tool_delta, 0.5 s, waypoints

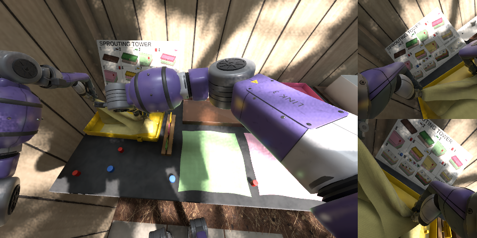R -170 418 363, 0 100 1, 11 -1 99, 2, tips 15 30 124, 21 45 124, 5 48 125, -12 47 122. L -350 323 374, 0 100 7, -11 7 -99, 0, tips 13 -41 125, 21 -53 126, 4 -48 124, -13 -48 121. Base. Camera 481, 0 78 63, 100 0 0

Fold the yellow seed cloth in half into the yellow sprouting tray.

R500490486501500500499t501510498i499495498m500498499r500500500 L499505480496501499500t503487496i499509497m500500500r500499500 B500500500
